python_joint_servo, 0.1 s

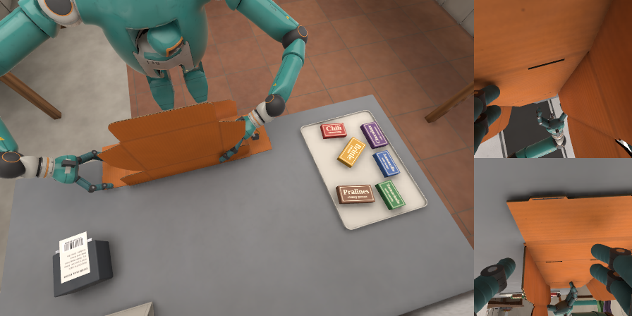R joints 59 78 -46 88 -55 66 11, 500 -271 54, 1 68 -73, -100 1 0, 79, tips 0 -49 145, 12 48 147, -12 47 147. L joints 46 59 -32 100 -67 48 5, 499 114 46, 16 -87 -46, 95 0 33, 111, tips 0 65 145, 12 -63 147, -12 -64 147. Torso joints 422. Base. Camera 862 90 753, -39 9 -92, 26 96 -1
right.servo_j([1.031, 1.355, -0.801, 1.542, -0.961, 1.153, 0.188])
right.gripper.move(0.079)
right.move_thumb(0.000, -0.049, 0.145)
right.move_index(0.012, 0.048, 0.147)
right.move_middle(-0.012, 0.047, 0.147)
left.servo_j([0.795, 1.026, -0.566, 1.742, -1.165, 0.830, 0.087])
left.gripper.move(0.111)
left.move_thumb(0.000, 0.065, 0.145)
left.move_index(0.012, -0.063, 0.147)
left.move_middle(-0.012, -0.064, 0.147)
torso.move(0.422)
base.move(0.000, 0.000, 0.000)

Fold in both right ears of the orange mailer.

right.servo_j([1.121, 1.232, -0.828, 1.435, -0.995, 1.199, 0.191])
right.gripper.move(0.089)
right.move_thumb(0.000, -0.053, 0.145)
right.move_index(0.012, 0.053, 0.147)
right.move_middle(-0.012, 0.053, 0.147)
left.servo_j([0.784, 1.017, -0.571, 1.736, -1.167, 0.829, 0.074])
left.gripper.move(0.110)
left.move_thumb(0.000, 0.062, 0.146)
left.move_index(0.012, -0.066, 0.147)
left.move_middle(-0.012, -0.064, 0.146)
